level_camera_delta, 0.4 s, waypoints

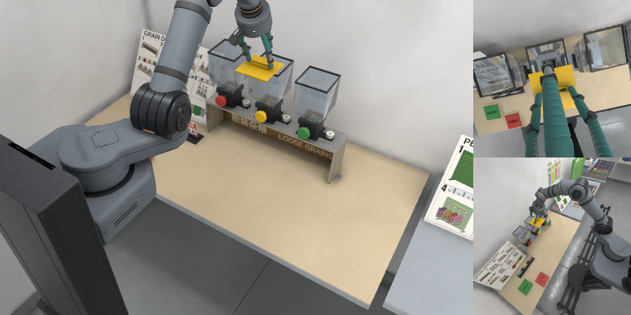R 79 727 1228, 21 92 32, 98 -19 -8, 77. Base. Camera 1164, 0 69 72, 100 1 0

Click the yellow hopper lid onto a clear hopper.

R532499550501501499490 B500500500
